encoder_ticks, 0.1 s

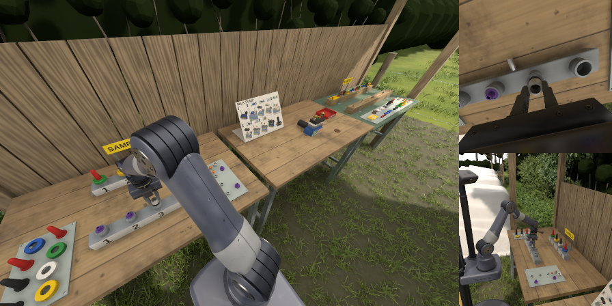R joints -23 41 81 0 58 23, 508 190 965, 0 0 -100, -1 -100 0, 28. Torso joints 546. Base. Camera 11 108 1578, 62 -41 -67, -55 -84 0
1788,2519,2969,2049,2706,2313,28,546,0,0,2048

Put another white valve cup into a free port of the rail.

1788,2525,2971,2049,2698,2312,19,546,0,0,2048
